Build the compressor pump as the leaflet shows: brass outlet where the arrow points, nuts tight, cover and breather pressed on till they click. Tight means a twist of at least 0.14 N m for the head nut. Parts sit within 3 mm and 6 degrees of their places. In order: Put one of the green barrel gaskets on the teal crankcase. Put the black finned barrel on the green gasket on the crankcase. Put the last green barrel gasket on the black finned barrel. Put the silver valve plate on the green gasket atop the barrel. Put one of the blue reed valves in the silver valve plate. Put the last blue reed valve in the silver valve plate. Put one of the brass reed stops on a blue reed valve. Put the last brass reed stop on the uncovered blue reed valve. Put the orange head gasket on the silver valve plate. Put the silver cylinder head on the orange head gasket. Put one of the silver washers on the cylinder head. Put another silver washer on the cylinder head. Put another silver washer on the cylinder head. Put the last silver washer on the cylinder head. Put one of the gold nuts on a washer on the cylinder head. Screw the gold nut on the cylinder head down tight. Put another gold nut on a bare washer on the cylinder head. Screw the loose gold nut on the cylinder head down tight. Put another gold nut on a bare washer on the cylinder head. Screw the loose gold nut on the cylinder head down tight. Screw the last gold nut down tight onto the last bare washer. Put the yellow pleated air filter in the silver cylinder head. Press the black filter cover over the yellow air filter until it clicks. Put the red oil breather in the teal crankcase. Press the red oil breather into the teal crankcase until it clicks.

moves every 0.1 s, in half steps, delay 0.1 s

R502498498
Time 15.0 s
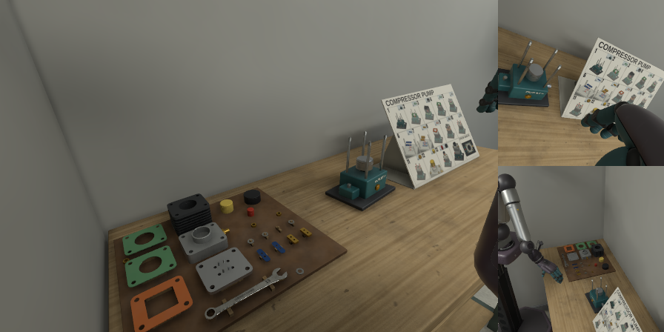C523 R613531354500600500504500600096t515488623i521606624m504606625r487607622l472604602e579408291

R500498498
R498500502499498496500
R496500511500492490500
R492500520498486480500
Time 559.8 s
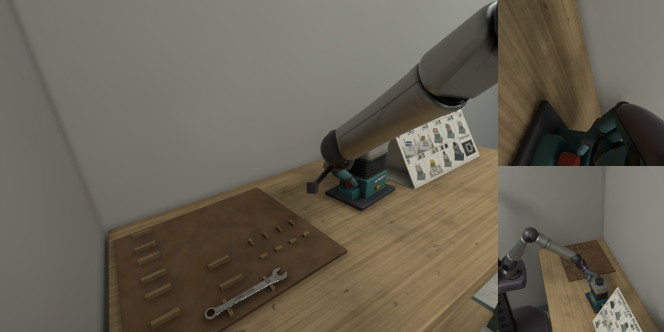C523 R566587409566572522468501595014t515527625i515567626m506544574r490540566l478539560e566494305

R496482499
hold
hold
R502498498
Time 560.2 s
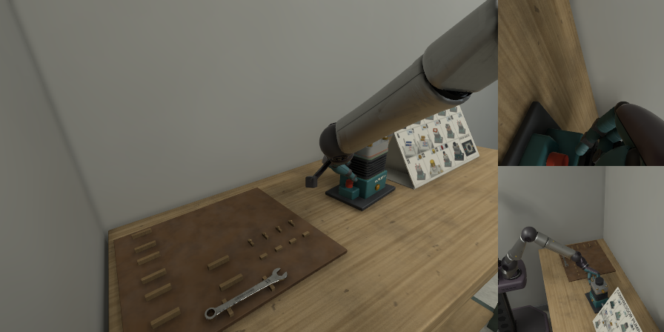C523 R565584409566572522468501595014t515527625i515567626m506544574r490540566l478539560e566493303

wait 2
R502498500498500502500t500507500i501494500
R502500500
R502506500t500506500i501494500
R500512498t500506500i500494500
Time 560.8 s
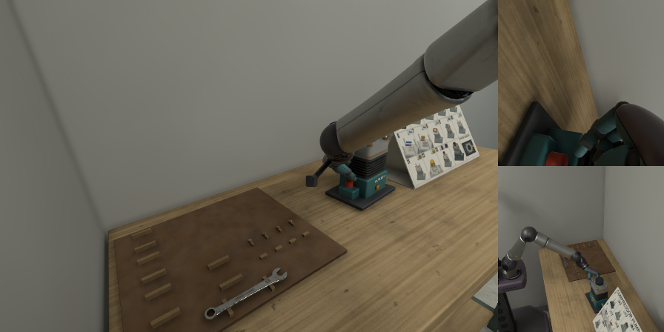C523 R565583409565573522468501595007t515531625i516562626m506544574r490540566l478539560e566493303

R500514498t500506500i500494500
R500512498t500506500i501494500
R502510498t500506499i501494499
R502514498t501508498i501492498
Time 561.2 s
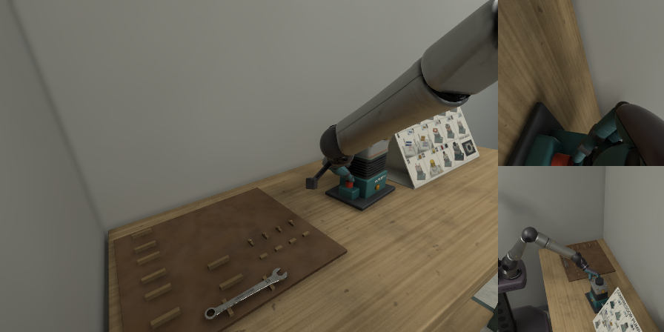C523 R565585409565573522468501595000t514537625i516557626m506544574r490540566l478539560e566494304

Rt502518493i503481493m500500497r500501498l501500498
Rt504526488i505472487r500500497
Rt505529486i506471485m500500497r500500497l501500497
Rm500500497r500500497
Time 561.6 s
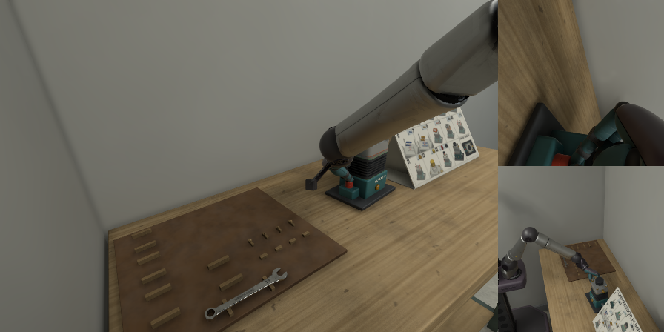C523 R565586409565573522468500595000t514540624i516552625m506544572r490540564l479539558e565494305

Rm500500497r500500497l501500497
Rm500500497r500500497
R501502496m500500497r500500497l500500498
R501488496m500500497r500501497l500500498
R501482496
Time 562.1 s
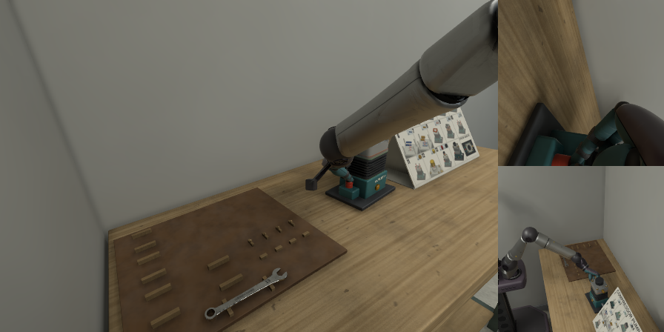C523 R565586409565573522468500595000t514540624i517552625m506544568r490540560l479539554e565494304

R501482496m500500497r500501498l500501498
hold
Rt505523489i505477488m500501498r499501498
Rt505526487i505475486l500501499
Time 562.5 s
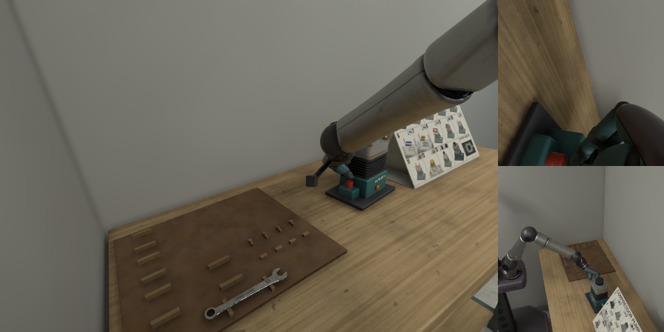C523 R565583409565573522468501595000t513543623i517551625m506544564r490541557l479540552e566493303

Rm500501499r500501499
Rt505525488i505475487
Rt505516493i503484492m500500502r500500501l500500501
Rt503498499i500502499m500498507r500499506l500499503
Rt502485501i498515501m500499509r500497506l501498507
Rt501484501i498516501m500500505r500499507l501499504
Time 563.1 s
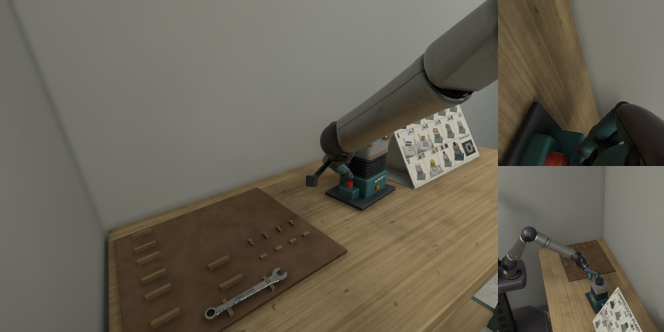C523 R565584409565573521468501595000t514541623i517553624m506544568r490541560l478540553e566493303

Rm500500502
Rt500495500m500500502r500501503l500500502
hold
Rm500500502r500500501
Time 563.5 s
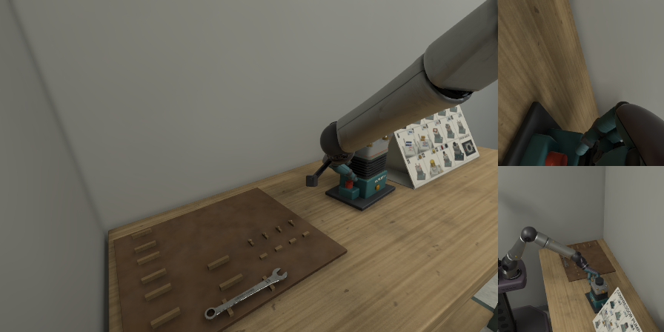C523 R565584409565573521468501595014t515527624i515567626m506544572r490540565l479539558e566493303

R504504499l500500501
R506510499
R506516499
R503518497
R502518498
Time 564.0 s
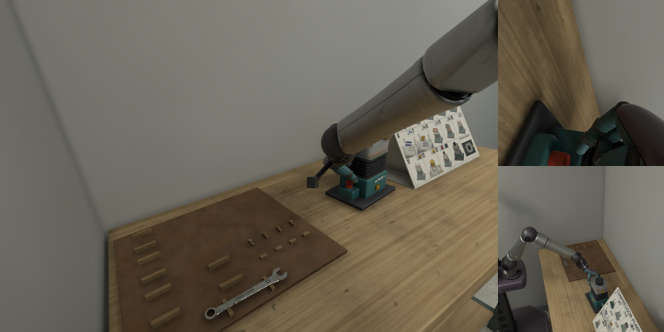C523 R566585409565573521468501595014t515526624i515567626m506544574r490540566l478539559e566493304

R502518498
hold
hold
hold
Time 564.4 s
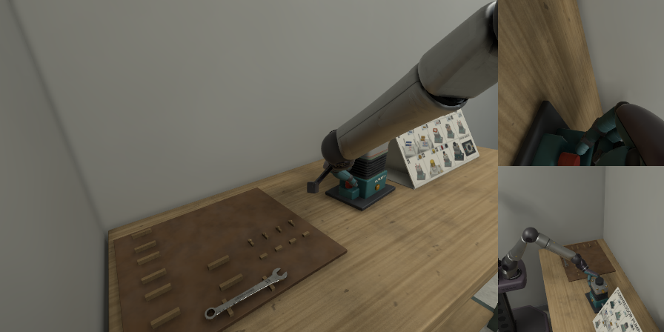C523 R566588409565573521468501595014t515526624i515567626m506544574r490540566l478539559e565494305

hold
Rt500504500i500495500
hold
Rt500504500i501495500
Rt500504500i501495500
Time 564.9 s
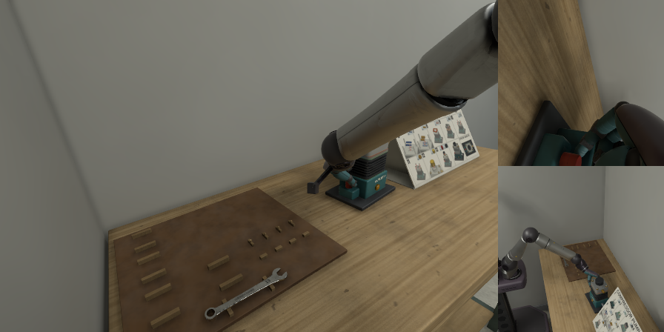C523 R566588409565573521468501595009t515530624i515563626m506544574r490540566l478539559e565494305

Ri501494500
Rt500501500i500497499
Rt501505498i501493497m500500499r500500499l501500499
R502500498t501508497i501490496m500500497r500500497l501500497
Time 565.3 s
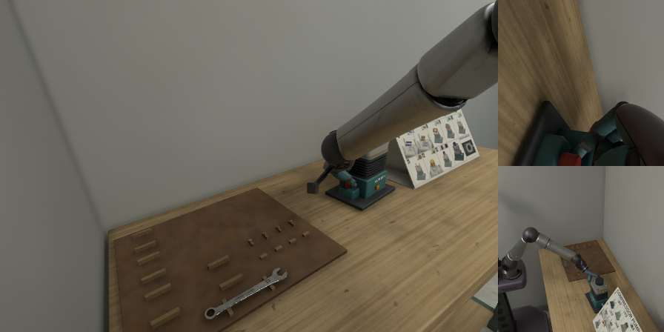C523 R566588409565573522468501595007t515531625i516562626m506544574r490540566l478539559e565494305

Ri501491497
Rm500500497r500500497l501500497
Rm500500497r500500497
Ri501491498m500500497r500500497l500500498
